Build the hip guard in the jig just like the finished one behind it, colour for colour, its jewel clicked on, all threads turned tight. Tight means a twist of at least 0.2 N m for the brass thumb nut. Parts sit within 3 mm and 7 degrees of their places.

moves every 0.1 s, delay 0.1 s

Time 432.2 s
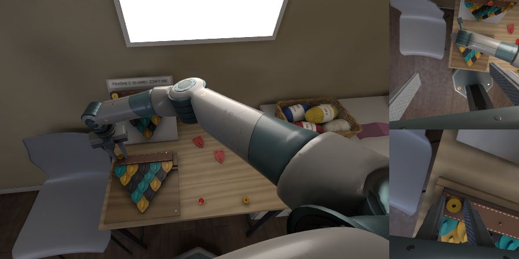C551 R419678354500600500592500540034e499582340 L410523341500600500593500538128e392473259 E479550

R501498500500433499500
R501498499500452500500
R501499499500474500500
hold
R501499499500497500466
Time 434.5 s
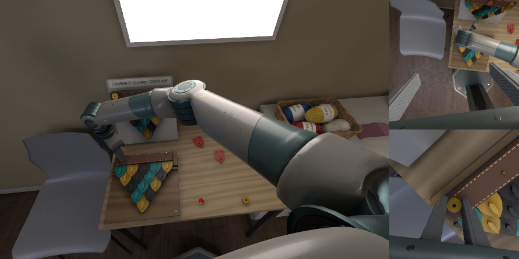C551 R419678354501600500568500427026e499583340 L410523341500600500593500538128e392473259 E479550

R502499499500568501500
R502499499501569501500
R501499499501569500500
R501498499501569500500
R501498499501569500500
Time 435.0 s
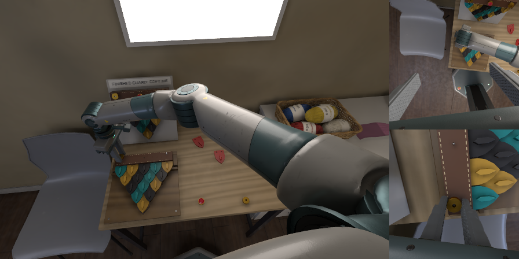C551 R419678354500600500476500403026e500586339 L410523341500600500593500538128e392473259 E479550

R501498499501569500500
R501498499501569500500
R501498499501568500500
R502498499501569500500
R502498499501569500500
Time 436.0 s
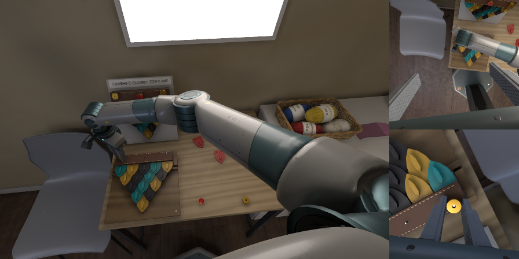C551 R419678354500600500419500559027e501590338 L410523341500600500593500538128e392473259 E479550

R502499499500510500500
hold
hold
hold
R502499499500516500500
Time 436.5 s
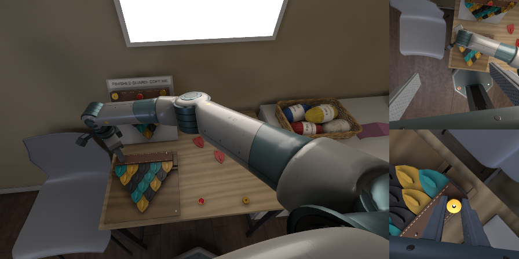C551 R419678354500600500434500575025e501591338 L410523341500600500593500538128e392473259 E479550

R502499499500528500500
R502499499500527500500
hold
R502499498500507500500
hold
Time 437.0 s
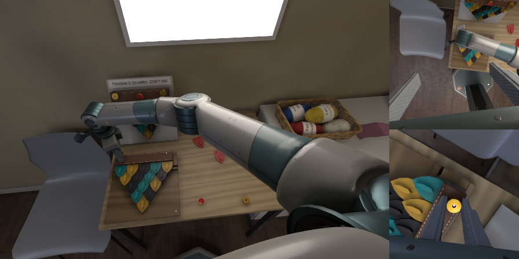C551 R419678354500600500456500590026e501592338 L410523341500600500593500538128e392473259 E479550

hold
hold
R502499499500501500512
hold
hold
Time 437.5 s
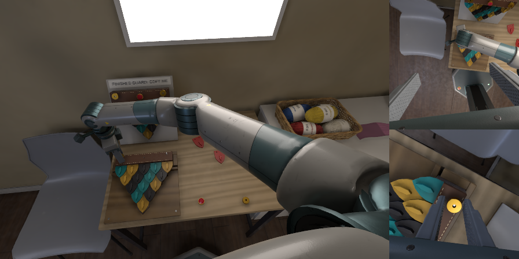C551 R419678354500600500457500590038e501592338 L410523341500600500593500538128e392473259 E479550

hold
R502496499
R504487498
R509480497500498500500
R521480493500492500500
R533487489499483500500
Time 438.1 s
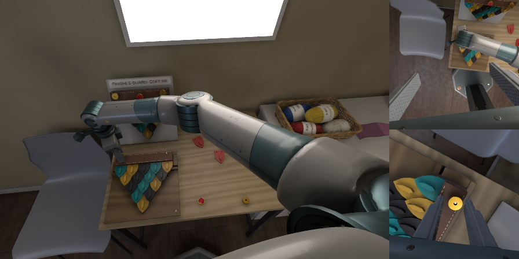C551 R420675354500600501457500590038e503591339 L410523341500600500593500538128e392473259 E479550

R542495487499474500500
R546499485499467500500
R552502483499463499500
R557503481499462499500
R560504480499461499500
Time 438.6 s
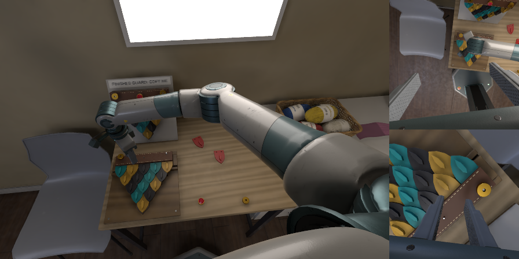C551 R436672349500600501428499569038e520590348 L410523341500600500593500538128e392473259 E479550

R562504479499461500503
R562504479499461500500
R562504480499461499500
R562505479499461499500
R562505480499461499500
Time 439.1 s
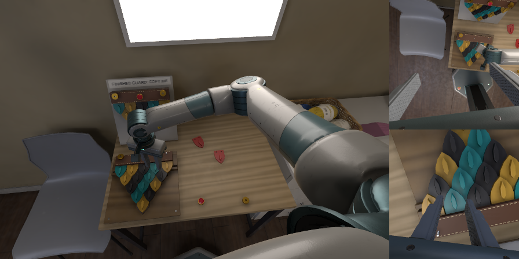C551 R461674341499600501402499521041e543589354 L410523341500600500593500538128e392473259 E479550

R562505479499461499500
R561504479499461499500
R561504479500461500500
R561504479500462500500e548486499
R561504479500462499500e548485498
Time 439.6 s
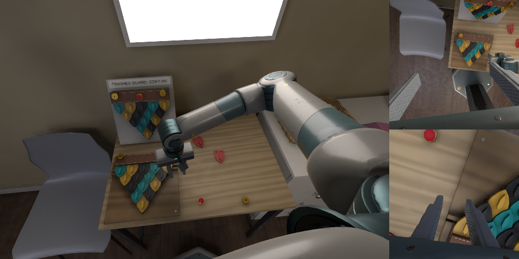C551 R486676334500600500406500465041e564586356 L410523341500600500593500538128e392473259 E479550

R561504480499462499503
R561504480499462499500
R560504479499462499500
R560504479499461499500e547486489
R560504479500461499500e545484488
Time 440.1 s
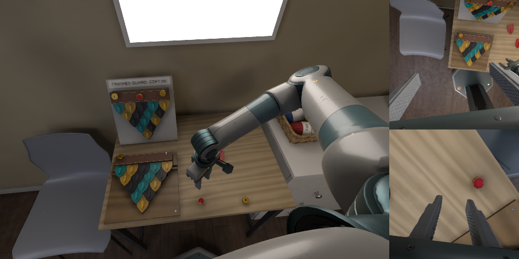C551 R511678326500600500439500421044e585581354 L410523341500600500593500538128e392473259 E479550

R561504480500461500500
R559504480500462500500e552489478
R553504481499462499500e552496474
R547504483499463499500e549501471
R542505485500466499500e544502471
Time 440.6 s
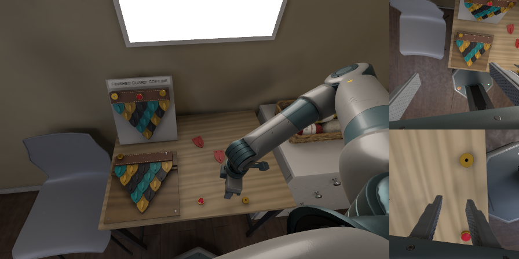C551 R535680318499600500490500400044e606576346 L410523341500600500593500538128e392473259 E479550

R538507486500472500500e541502470
R532512488500482500500e532504474
R525515491
R515512494
R507506497500499499500
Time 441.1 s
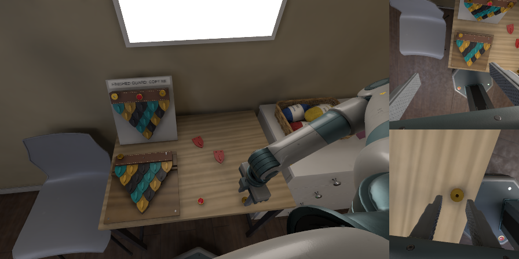C551 R550685313499600500526500403044e622577335 L410523342500600500593500538128e391473260 E479550

R502501498
hold
hold
hold
hold
R499499499
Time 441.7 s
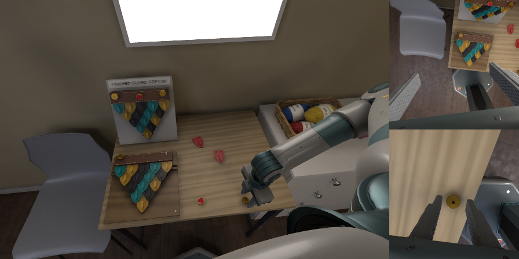C551 R553686313500600500527500404044e623578334 L410523342500600500593500538128e391473260 E479550

R498500499
R497500499
hold
hold
hold
R500500499
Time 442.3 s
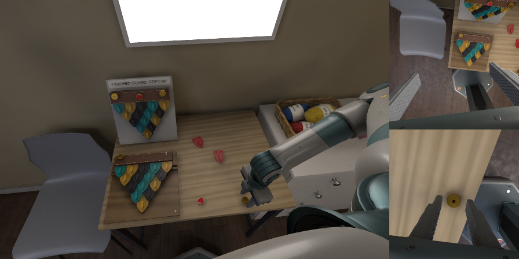C551 R552686313500600500527500404044e623578334 L410523342500600500593500538128e392473260 E479550

R500506499
R500512500
R500514500500499500500
R500511499
R500506498
R500503499501500500460
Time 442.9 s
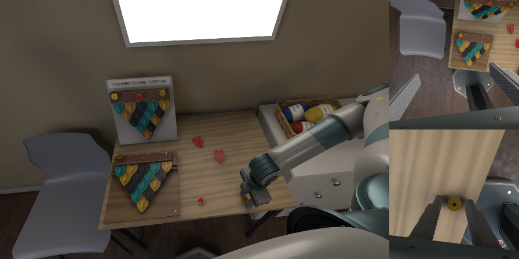C551 R552691313500600500528500404044e622580334 L410523342500600500593500538128e392473260 E479550

R500500499501500500460
R500499499500500500460
R500499499500500500490
R499497500500500500490
R496487501500500500490
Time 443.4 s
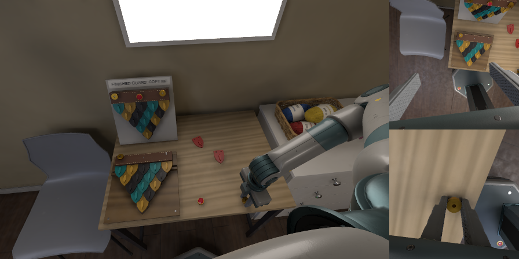C551 R552692313500600500528500404026e621581334 L410523342500600500593500538128e391473260 E479550

R492477503
R482471509500495500500e489487513
R473473514500489500500e477486522
R467479517500478500500
R466485518500468500500
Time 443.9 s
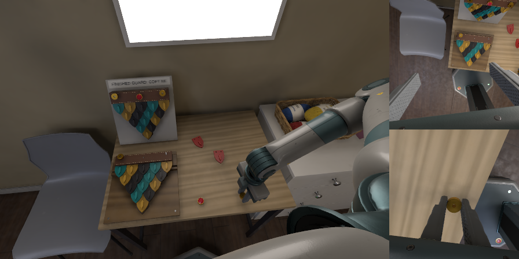C551 R547684316500600500532500405026e619577337 L410523342500600500593500538128e391473260 E479550

R462489520500461500500
R456491524500458500500e449485533
R449491528500457500500e441481535
R446491530500457500500e435479533
R445490531500458500500e436476529
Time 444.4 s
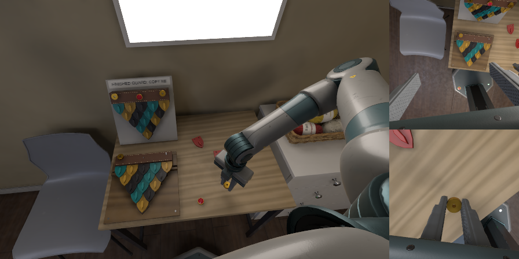C551 R531679325500600500575500434026e601572350 L410523342500600500593500538128e391473260 E479550

R445490531501458500500
R445490531501457500500
R445491530500457500500e449489514
R445491530500457500500e451494510
R445490530500457500500
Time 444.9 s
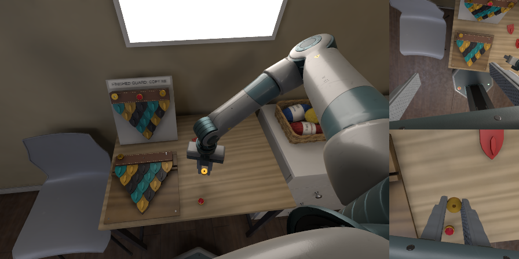C551 R508676338500600500600500490026e576563359 L410523341500600500593500538128e392473259 E479550

R444490530500457501500
R445491530500457501500
R449492528501457501500
R455492525501457500500
R461494522501460500500
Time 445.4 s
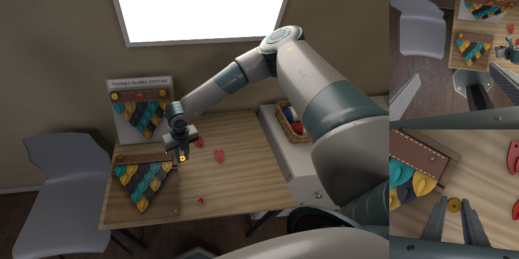C551 R485672350500600499587500550026e556559362 L410523341500600500593500538128e392473259 E479550

R464497520500465500500
R469503517500477501500
R474508513500488501500
R484508508
hold
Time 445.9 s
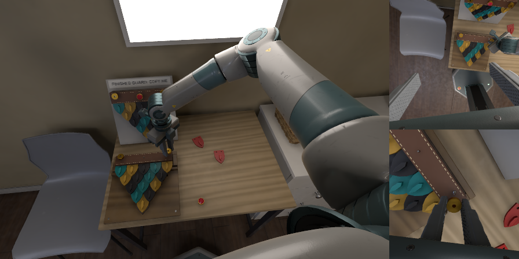C551 R471673359500600499557501582026e543560361 L410523341500600500593500538128e392473259 E479550

hold
R500499499501500500500
R501499499
hold
hold
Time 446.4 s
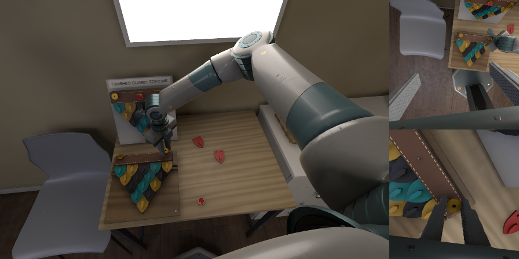C551 R468674360500600500557500582026e541561360 L410523341500600500593500538128e392473259 E479550

R501500500
R501501500
R501502500
R500504499
R500507499
R500508499
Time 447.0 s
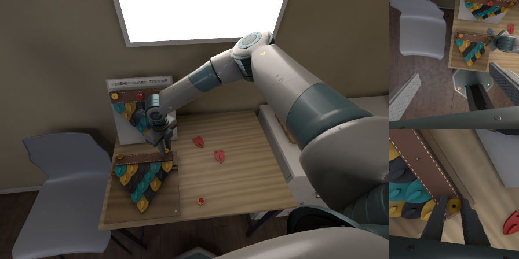C551 R469675360500600500557500582026e541562360 L410523341500600500593500538128e392473259 E479550

hold
hold
hold
R501500499500523500500e499499500
R501500499500546500500
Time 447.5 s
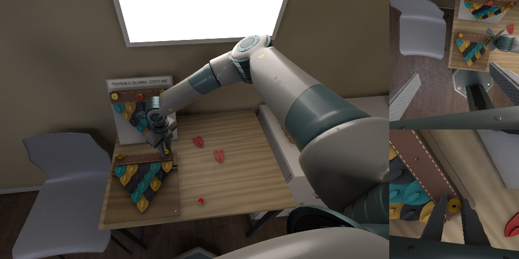C551 R468677360500600500557500582026e540563360 L410523341500600500593500538128e392473259 E479550

R501500499500563500500
R500500499501569500500
R500500499501571500500
R500500499501572500500
R500500499501572501500e501506499
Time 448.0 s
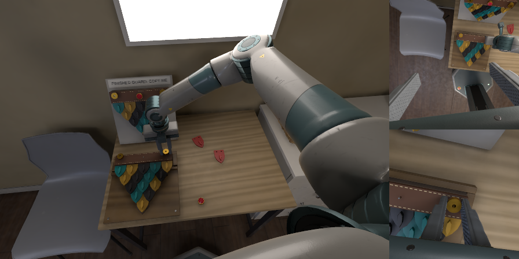C551 R468676360500600500600500507026e540563360 L410522341500600500593500538128e392472259 E479550

R500500499500572501500
R500500499500571501500
R500500499501571501500
R500500499501571501500e501507499
R500500499501571501500
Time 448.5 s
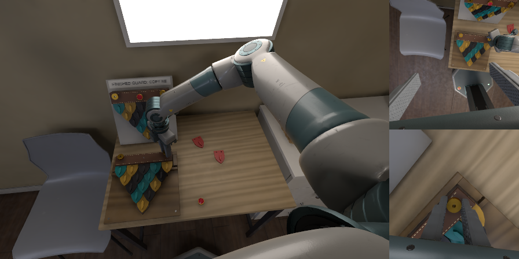C551 R469677360500600500558500418026e542567360 L410523341500600500593500538128e392473259 E479550

R500500499501571501500
R500500499501571500500e502508499
R500500499501571500500
R500500499501571500500
R500500499501571500500e502508499
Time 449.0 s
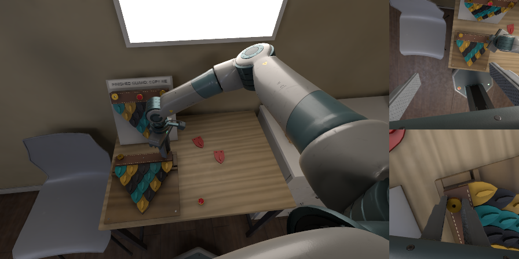C551 R469677360500600500460500408026e543569360 L410523341500600500593500538128e392473259 E479550

R500500499501571500500
R500500500501571500500
R500500500501571500500
R500500500501572500500e501509498
R500500500501572500500
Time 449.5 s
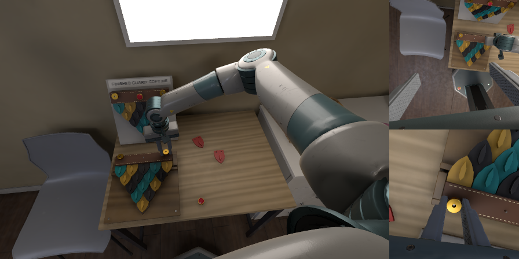C551 R468677360500600499401500486026e545572359 L410523341500600500593500538128e392473259 E479550

R500500499501571500500
R501500499501571500500e502510498
R501500499501571500500
R501500499500567500510
R501500499500548500508
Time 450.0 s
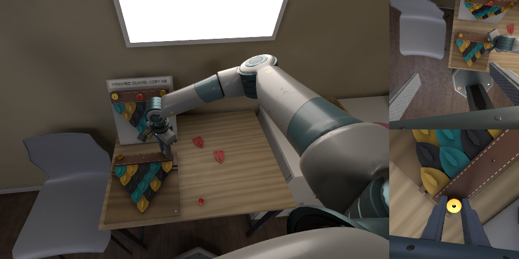C551 R468677360500600500444500583030e547577358 L410523341500600500593500538128e392473259 E479550

R501500499500527500500
hold
R501498499501499500500
R500498499500477500500e496495501
R500499499500455500500
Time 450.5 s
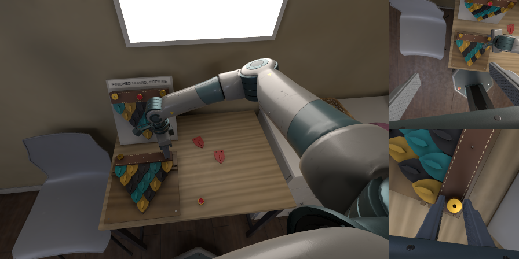C551 R469677360500600500463500593034e547578358 L410523341500600500593500538128e392473259 E479550

R500499499500439500500
R501499499500432500500
R501499499500430500500e494490502
R501499499500429500500
R500498499500429500500
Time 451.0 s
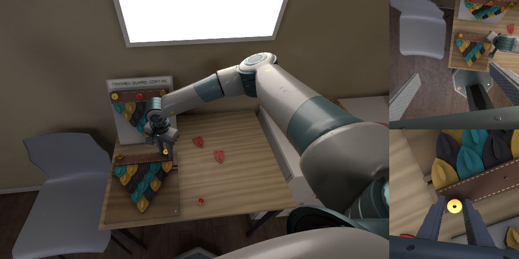C551 R469677360500600500405500531034e546575359 L410523341500600500593500538128e392473259 E479550

R500499499499429500500
R500499499499429500500
R501499499500429500500e494491501
R501499499500429500500
R501499499500429500500
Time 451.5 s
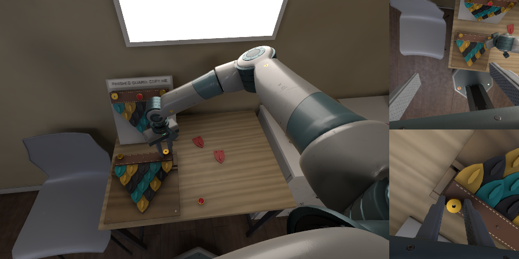C551 R468677360500600500424500435034e544571359 L410523341500600500593500538128e392473259 E479550

R500499499500429500500
R501499500500429500500
R501499499500429500500
R501499499499429500500e494495500
R500499499499429500500
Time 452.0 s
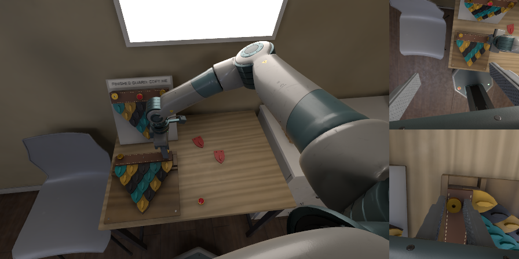C551 R469677360500600500516500401034e543568360 L410523341500600500593500538128e392473259 E479550

R500499500500429499500
R501499499500429500500
R500498499500429500500
R501499499500429500500e495496500
R501499499500429500500
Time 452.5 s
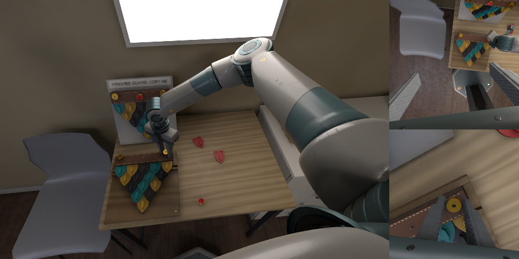C551 R468677360500600500593500462034e542566360 L410523341500600500593500538128e392473259 E479550

R501499499500429500500
R500499499500429499500
R500499499500429499500
R500499499500429500500e494495500
R501499499500429500500
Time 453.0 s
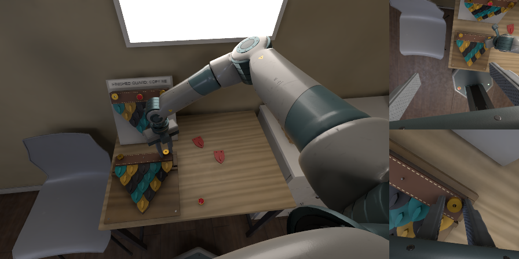C551 R468677360500600500580500560034e540564360 L410523341500600500593500538128e392473259 E479550

R501499499500433500500
R501499499500452500500
R501499499500474500500
hold
R501499500500498500466
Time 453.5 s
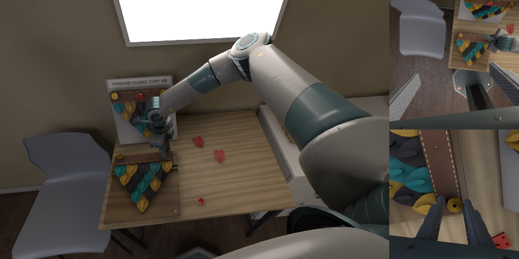C551 R468677360500600500521500598034e539562360 L410523341500600500593500538128e392473259 E479550

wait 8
R502499500
hold
hold
R501499499
R501499499500512500500
